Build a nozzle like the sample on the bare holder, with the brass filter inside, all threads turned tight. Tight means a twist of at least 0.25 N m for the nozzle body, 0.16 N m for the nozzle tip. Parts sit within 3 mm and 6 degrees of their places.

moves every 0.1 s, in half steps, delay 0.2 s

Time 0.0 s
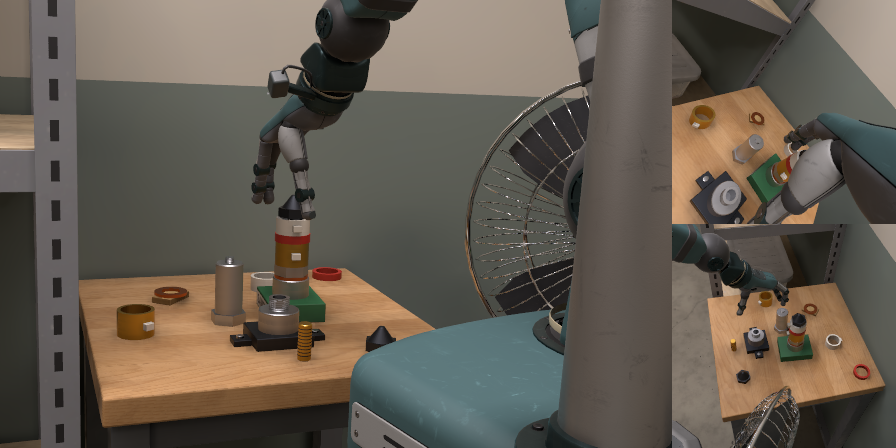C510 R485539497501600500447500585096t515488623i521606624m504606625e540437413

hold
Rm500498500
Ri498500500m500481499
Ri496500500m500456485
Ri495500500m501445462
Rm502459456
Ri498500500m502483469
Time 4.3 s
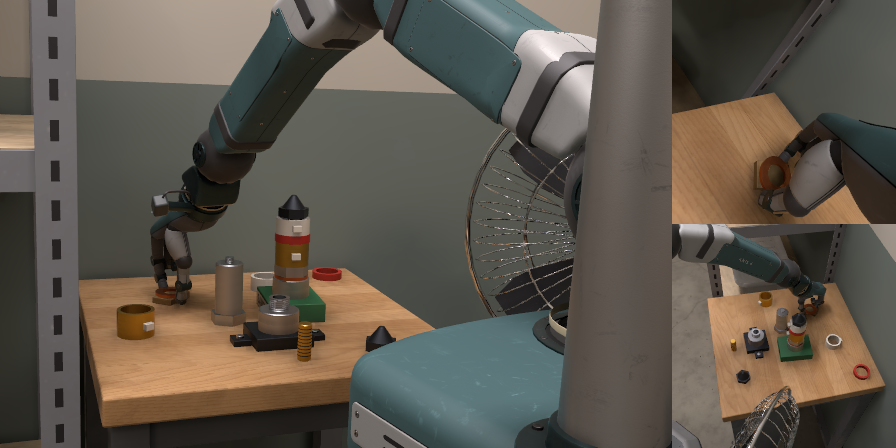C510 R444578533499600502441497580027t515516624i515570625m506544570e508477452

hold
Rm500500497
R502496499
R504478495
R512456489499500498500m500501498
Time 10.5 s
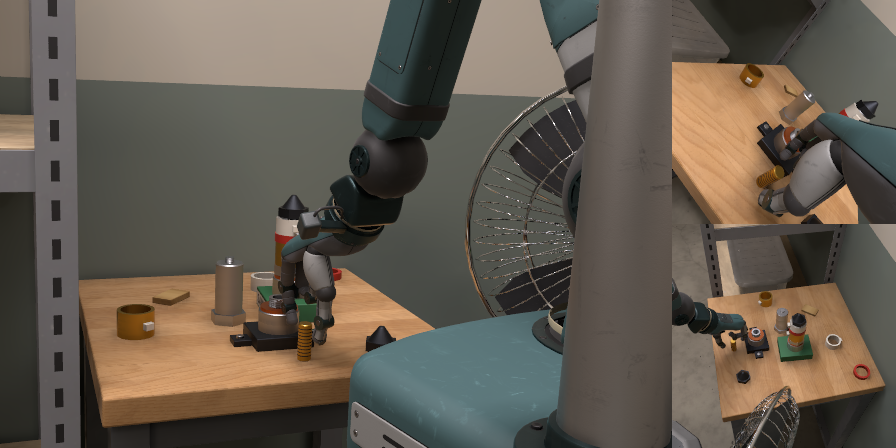C510 R493571478498600503446496584029t515516624i515576625m506544574e534441422

R501502502t500510500i500490500
Rt500511500i500488500
R498502501t500511500i501488500
Rt500510500i500495500
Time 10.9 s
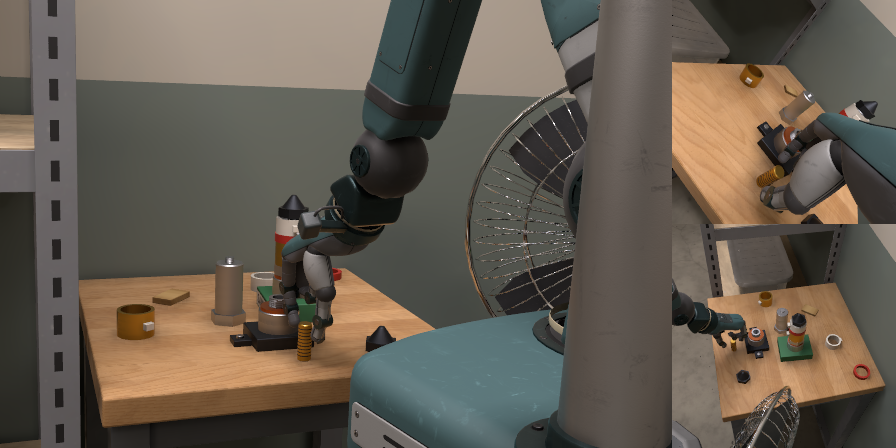C510 R493571478498600503446496584016t515524624i515567625m506543574e534441422

R500500500t500503500i500499500
Rt500502499i500495498m500500499
Rt501505497i502489496m500500497
Rt501510496i502486495
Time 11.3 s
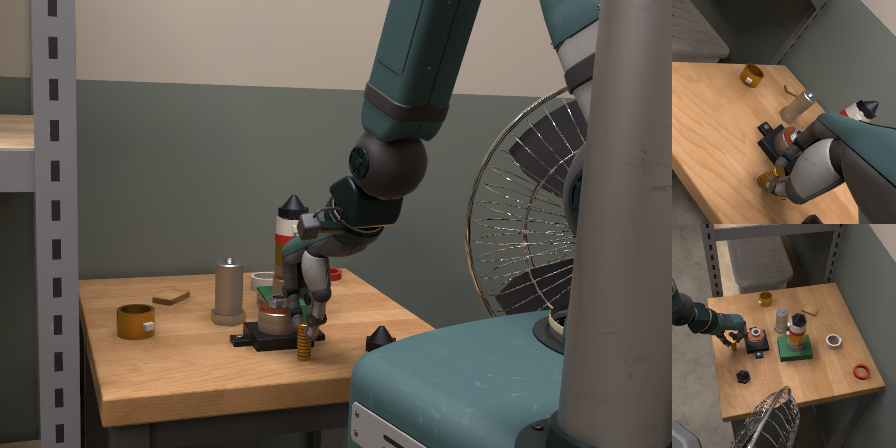C510 R493572478498600503446496584005t515532624i515561626m506544574e533441422

Ri502489497m500500497
Rt501511497m500500497
R500496500m500500497
R500476500m500500497
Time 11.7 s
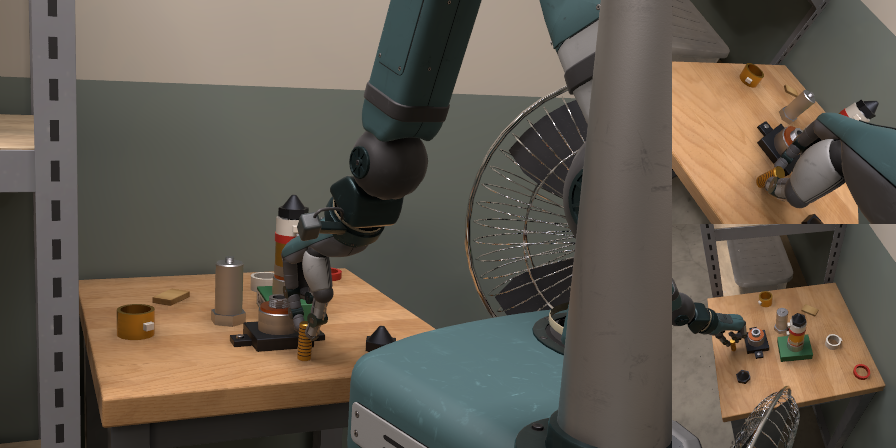C510 R493572478498600503446496584004t515531623i516557625m506544571e533441422

R497452504m500500497
R489430522
R476420542m500500497
R467432562
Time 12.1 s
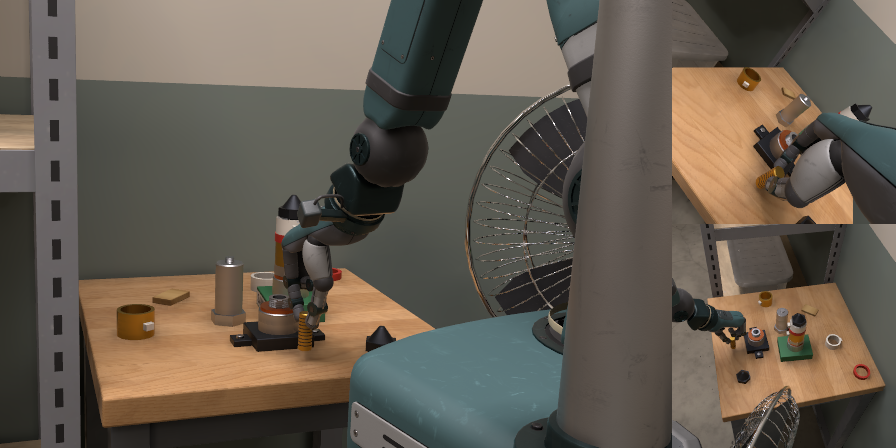C510 R493567479498600503446496584004t515531624i516557625m506544568e536439418

R463452569500502500500m500500497
R471484553
R483506532
R493510513i501490496m500501499
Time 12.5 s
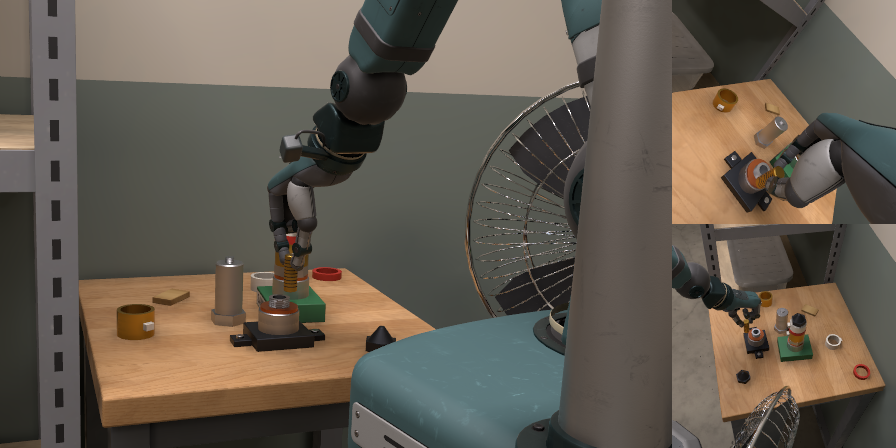C510 R486553492498600503447496585004t515531624i516557625m507544564e537438416

hold
hold
hold
R500512500
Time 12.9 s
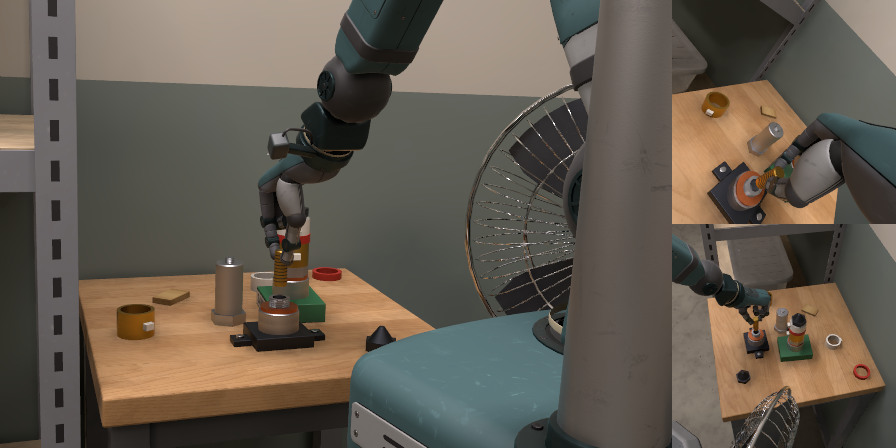C510 R484554494498600503447496585005t515531624i516557625m507545563e536439418

R500522500
R498524501
R498516501
hold
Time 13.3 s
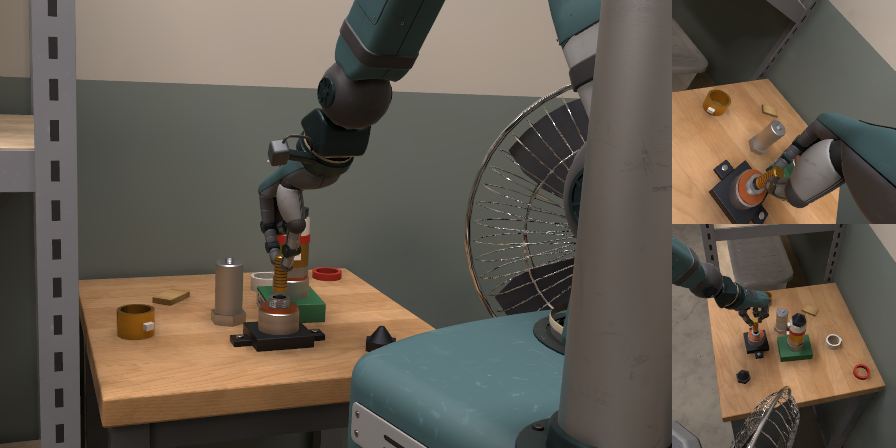C510 R484556494498600503447496585005t515531624i516557625m507545563e535440420

hold
hold
R500512500
R500524500
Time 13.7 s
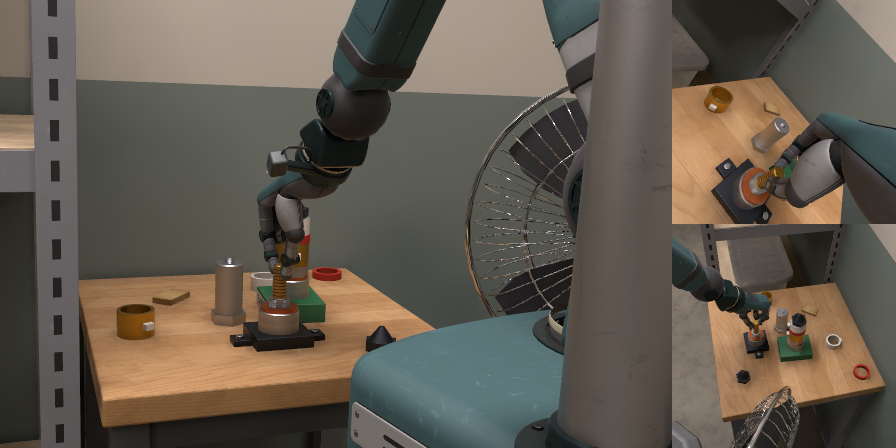C510 R484559494498600503447496585005t515531624i516557625m507545563e534440421

R500526500
R502520499
R502510499
hold
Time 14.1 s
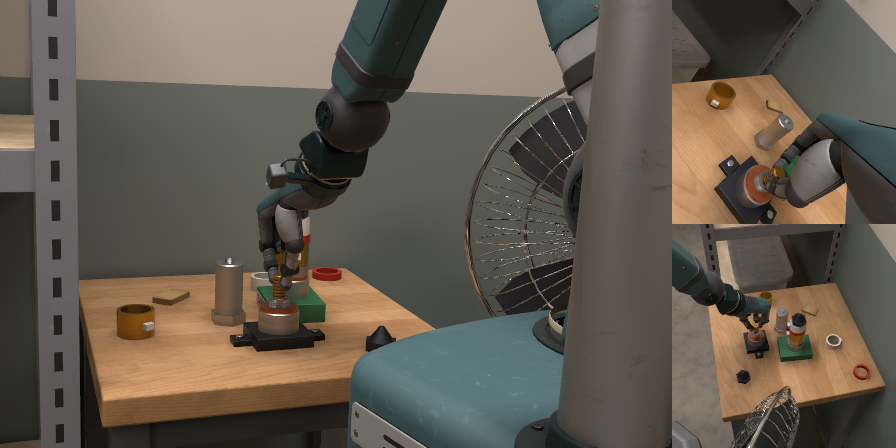C510 R484563494498600503447496585005t515531624i516557625m507545563e532442424

hold
R500500500
Rt501508498i501493498
Rt500503499i500498499
R500498500t500499500i500501500
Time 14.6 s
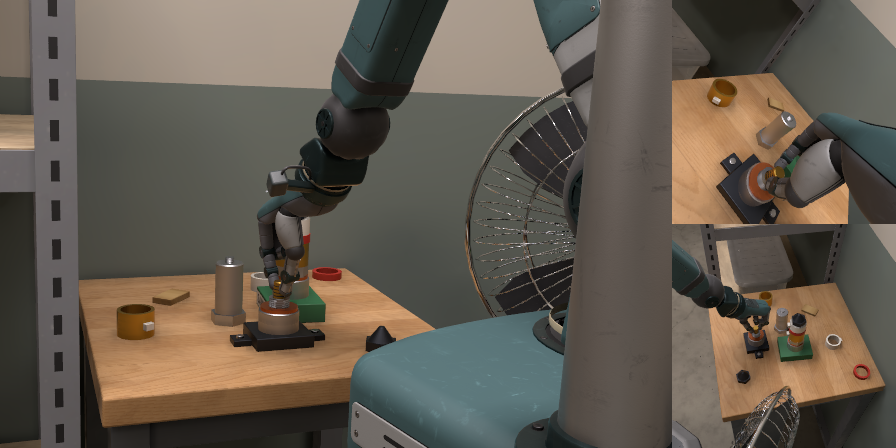C510 R484564494498600503447496585005t515531624i516557625m507545563e532442425

Rt500497500i500503500
R500496500t500495500i500504500
R498476501t500482500i499520500m500498503
R490456507t500478500i499526500m500498505
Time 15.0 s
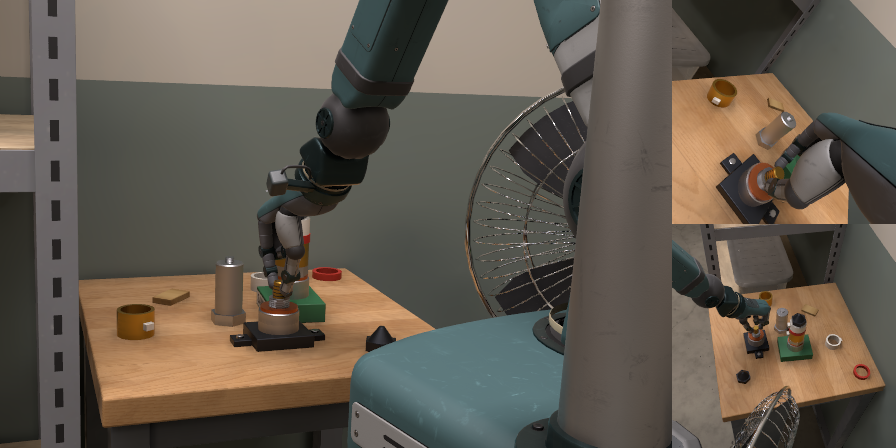C510 R484563494498600503447496585010t515528624i516560625m507545563e532442424

R468450530499498498500t500483500m500499508
R445458555496496497500t500492500i500510500
R430478570496496497500m500501506
R431494567496496497500
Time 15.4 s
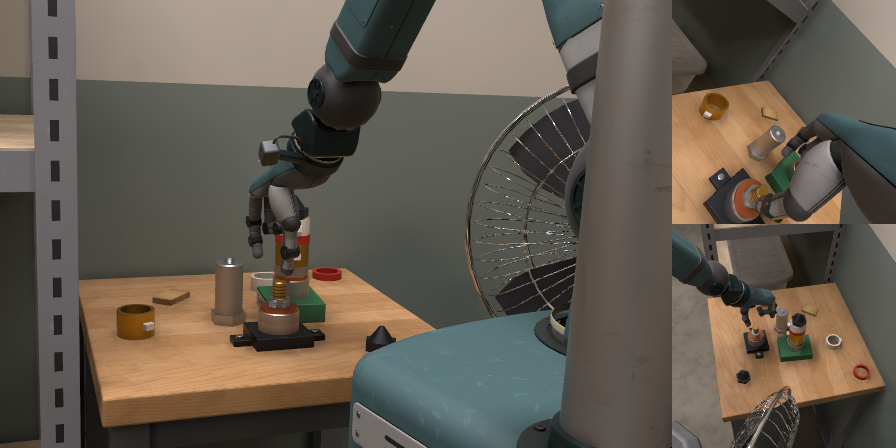C510 R480555498498600503446497584041t515509624i515585625m507543569e534441422

R451508548
R471514526500498500500
R488512511
hold
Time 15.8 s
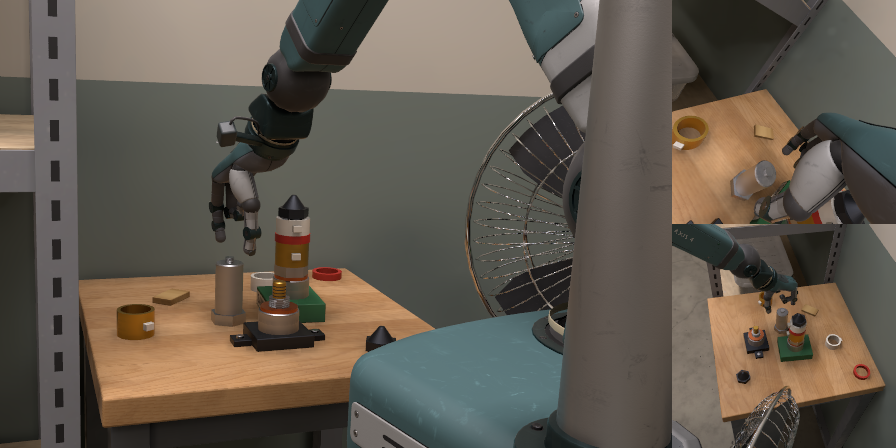C510 R468555510500600500444500583043t515507624i515586625m507544574e527447430

hold
hold
R502520499t500513500i500488500
R502540499
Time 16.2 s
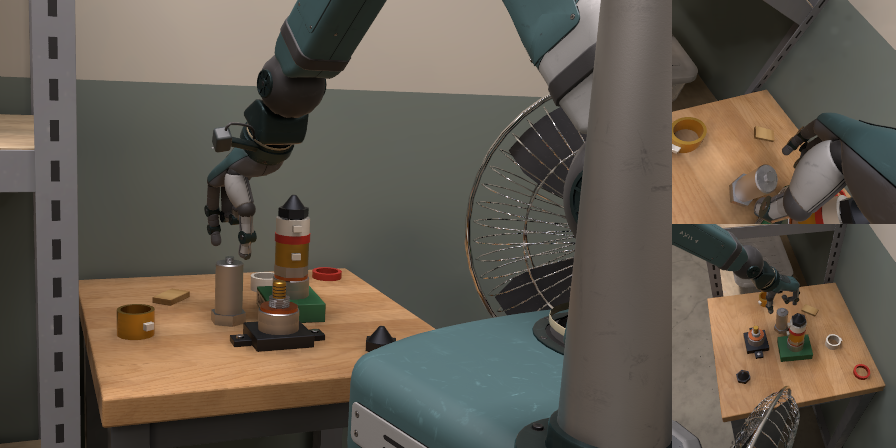C510 R467556511500600500444500583043t515507624i515586625m507544574e525448432

R500540500t500512500i500488500
R500528500t500509500i500487500
Rt500508500i500494500
Rt500508500i500493500
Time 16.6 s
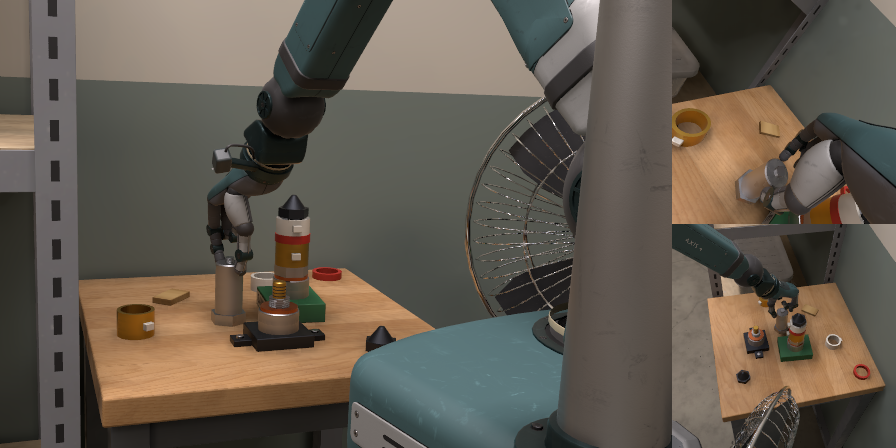C510 R467562511500600500444500583024t515520624i515573626m507544574e524451435

Rt501502499i501492498
R500502500t501508498i502485496m500500497
Rt502515496i503480494
Rm500500497
Rt502518495i503480494m500500497
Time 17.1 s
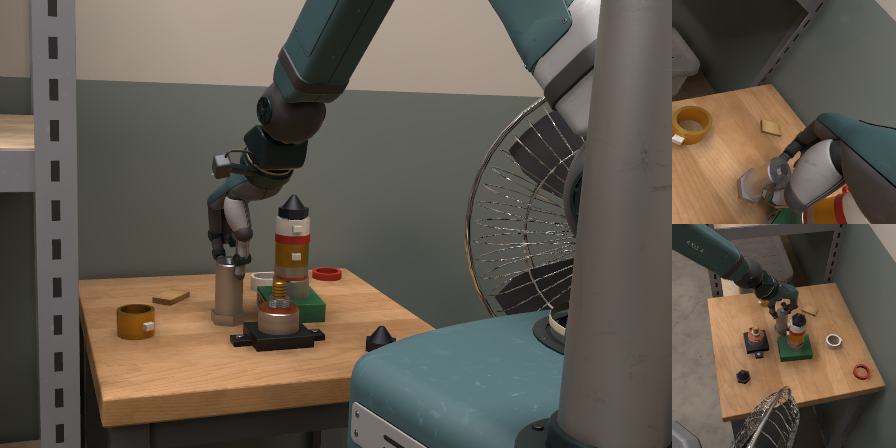C510 R467563511500600501444499583019t515522624i515568626m507544573e523451435

Rm500500497
R501498497t501517496m500500497
R506480495m500500497
R512458489
R519432481500502500500m500500497
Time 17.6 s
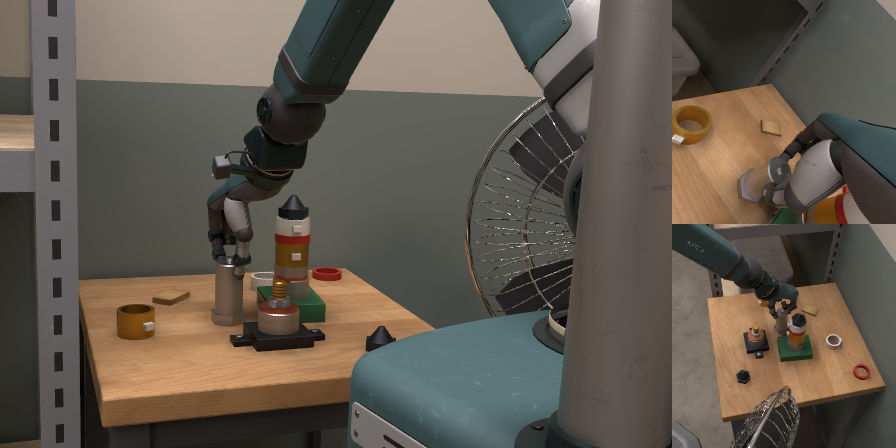C510 R467563511500600500444500583018t515523624i515568625m507544568e524451435

R530412471
R539410462500502500500t502519495m500500497
R545420456500504500500
R552448448
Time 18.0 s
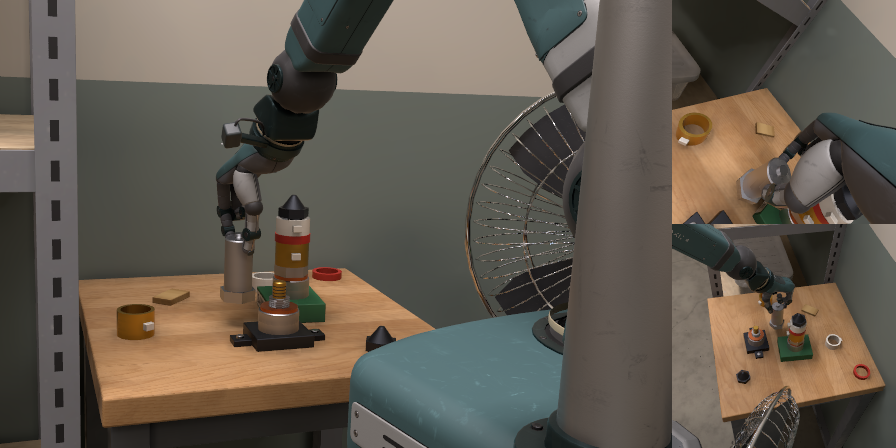C510 R471552507500600500444500583018t515522624i515567625m507544565e529445427

R554478447499504498500
R541502461
R523512479
R510510493
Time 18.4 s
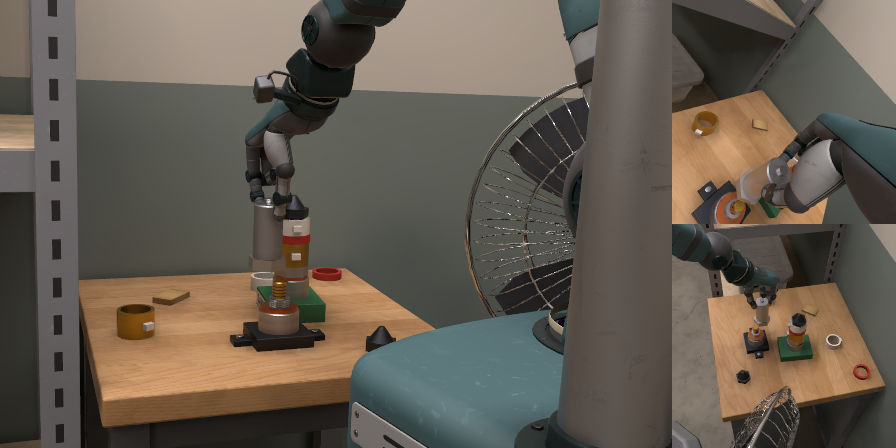C510 R481541497500600500446499584018t515523624i515567625m507544563e539437414

hold
hold
hold
R498498501
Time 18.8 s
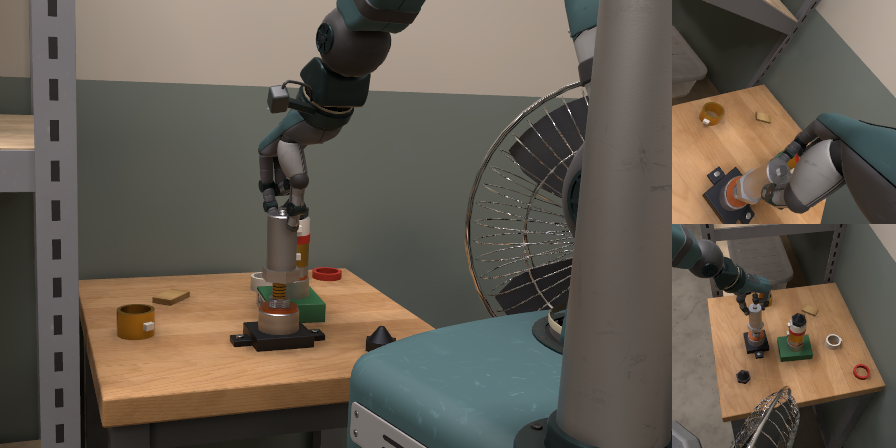C510 R485543494500600500447500585018t515523624i515567625m507544563e540436412

R498500501
R498508501
R500516500
R500522500
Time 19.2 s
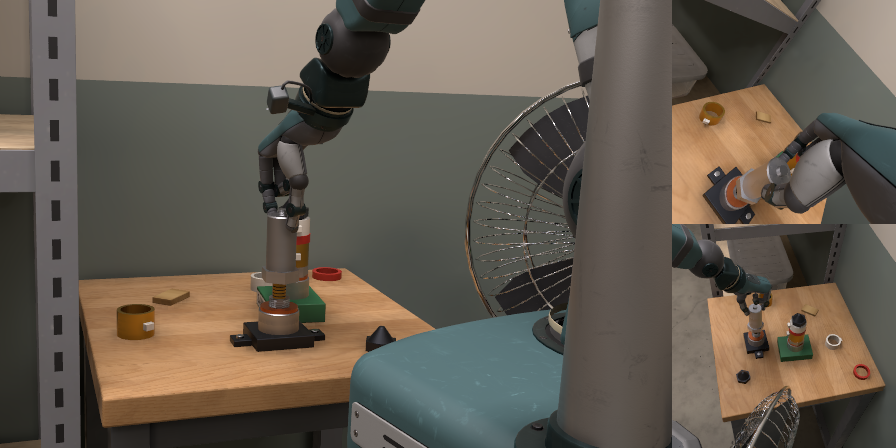C510 R484544494500600500447500585018t515523624i515567625m507544563e540437413

R500520500
R502514499
R502508499
hold
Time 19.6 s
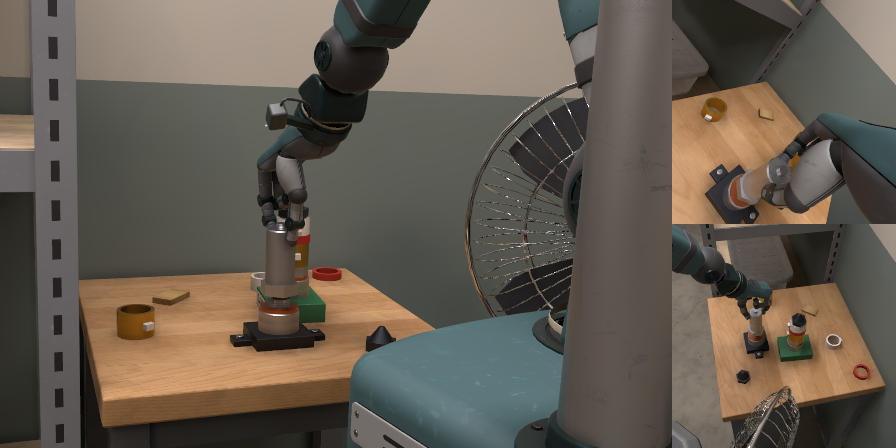C510 R484549494500600500447500585018t515523624i515567625m507544563e538438416

Rt501518496i503482495m500501500
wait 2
R500502500t500509498i501490498
R495500496t499500500i499500500m500499500
R474500480500494500500t500498500i500502500
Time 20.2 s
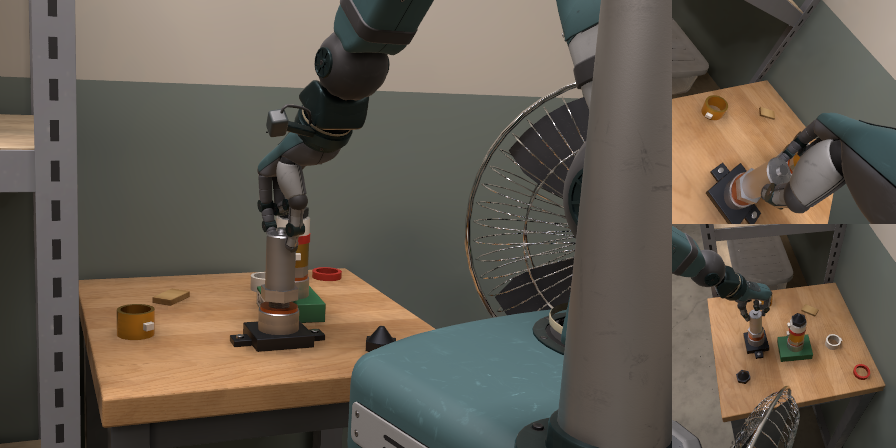C510 R484549494500600500447500585019t516522624i516567626m507545563e538438416

R460500467500488500500t500496500i500504500
R503500467500498500500t501497500i500504500
R561500487500512500500t500499500i500504500m500499505
R586500539500522500500t500501500m500498507
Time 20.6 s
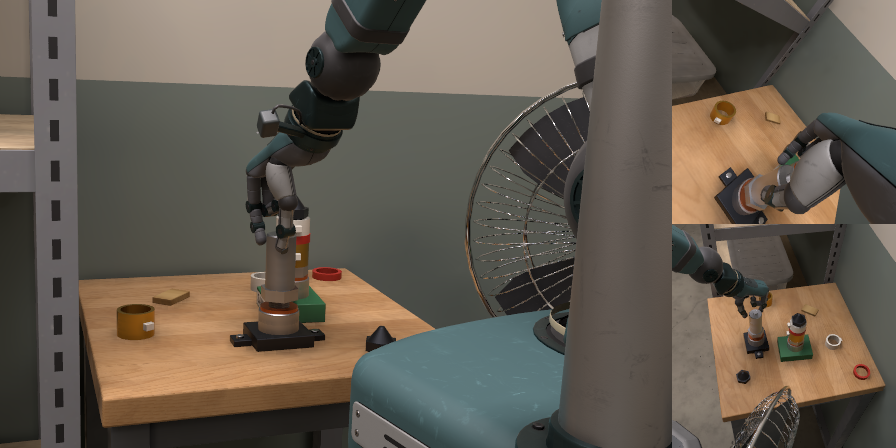C510 R480549491500600500443500582022t515520624i515569626m507544563e537438415

R573502584499524498500i499492499m500500506
R499500568500506500500i499487498m500501504
R416500516500484500500i499497499m499501503
R392500448502472499500m499500503
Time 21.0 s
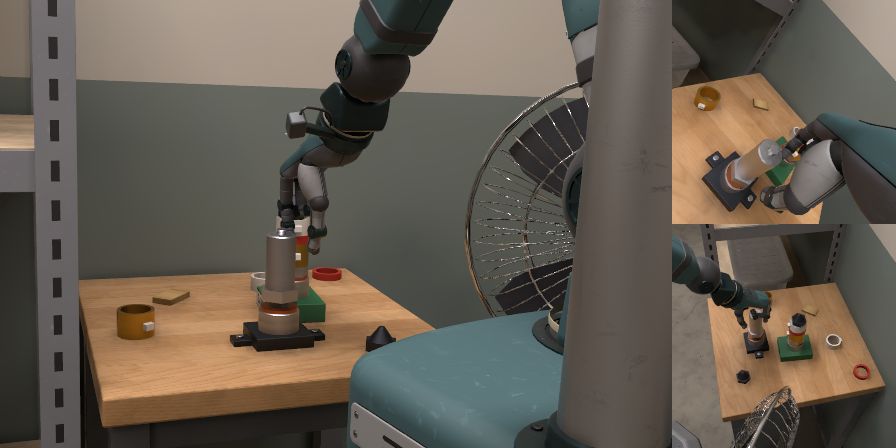C510 R492549497500600500453500588025t515520624i516576626m507543569e540437416

R422500410500474500500m500500503
R504498435501496502500t516513501
R587502486498518501500t505506500
R611500553499530503500t501502500
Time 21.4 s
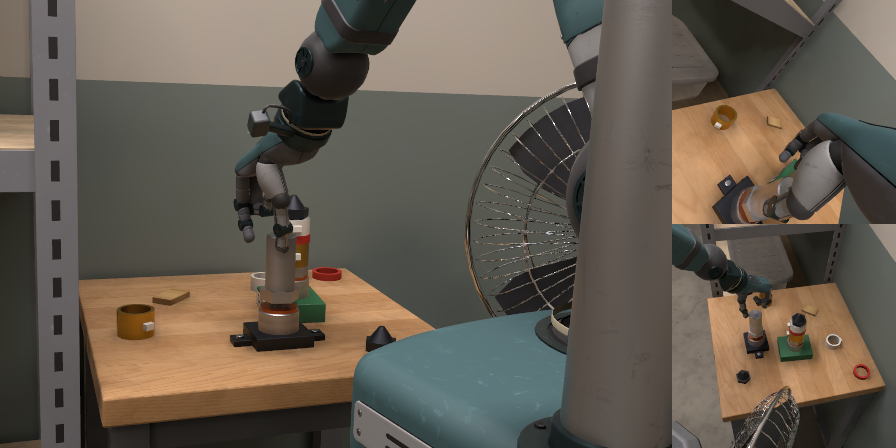C510 R476549490500600500440500580028t511515624i515573625m506543573e535438416

R581502591500526500500
R502502569499506498500t500499500i499487499
R419500517499484498500i500497500
R393500450502474499500
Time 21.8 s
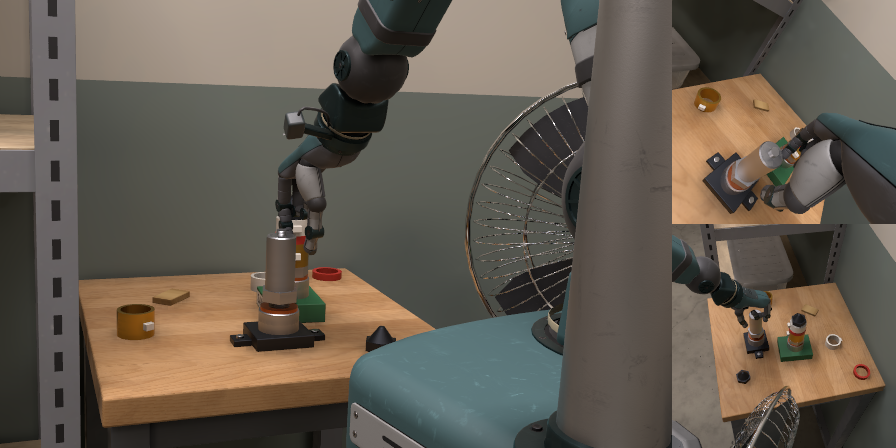C510 R492550497499600500453499588024t515521624i515575625m507543574e540437416

R423500409501476502500i500501500
R506498434501496502500t516514501
R586502487500516500500t505506500
R610500556500528500500t501501500
